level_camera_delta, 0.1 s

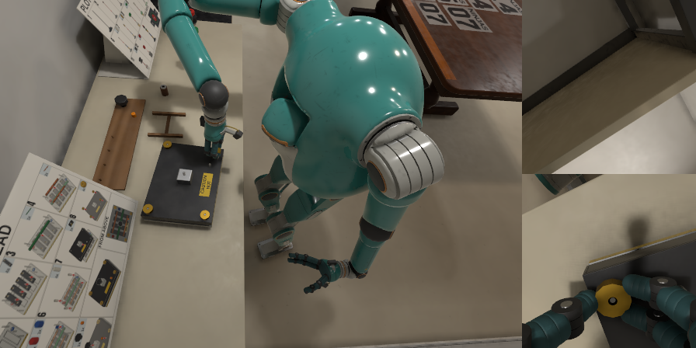R -60 720 495, 0 100 0, -32 0 -95, 15, tips 0 -16 145, 12 18 146, -12 16 146. L 245 934 149, -98 -14 -11, 17 -58 -79, 126, tips 0 75 145, 12 -74 147, -12 -74 147. Base. Camera 1544, 10 86 49, 99 -12 0

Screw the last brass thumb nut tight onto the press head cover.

R499500500500556500485t500525487i500480492m500481492 L500500500 B500500500
